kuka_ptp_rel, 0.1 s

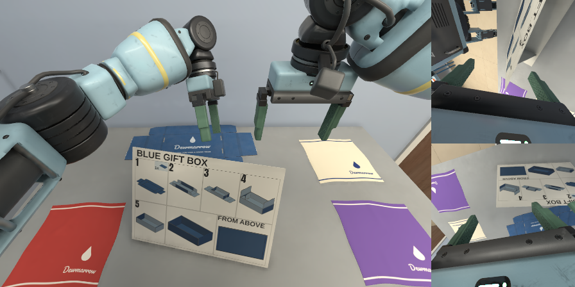R joints 107 31 -65 105 -79 115 -103, 409 -139 420, 0 0 -100, 0 100 0, 110. L joints 107 0 -81 41 117 -114 -48, 494 9 353, -53 -16 -83, 85 -19 -50, 110. Torso joints 496. Base. Head 0 42. Camera 126 0 647, 74 0 -67, 0 -100 0

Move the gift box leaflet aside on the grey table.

L: PTP_REL {A1 -0.73, A2 0.60, A3 -0.04, A4 0.92, A5 -0.40, A6 0.55, A7 -0.04}
L: GRIP(95.0)
